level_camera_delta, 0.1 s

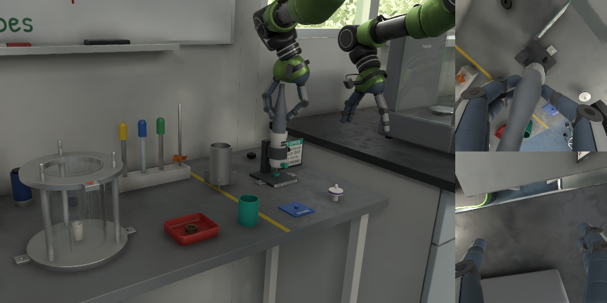R 389 291 1201, 0 100 0, -49 0 87, 126, tips 0 -75 146, 12 74 147, -12 74 147. L 146 255 1121, -14 99 5, 95 15 -27, 23, tips 0 19 143, 12 -21 146, -12 -21 146. Base. Camera 436, 1 31 95, 100 -3 0

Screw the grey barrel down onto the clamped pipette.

R499500500500500500500 L498499500501574503485t500462477i500534484m500534484 B500500500
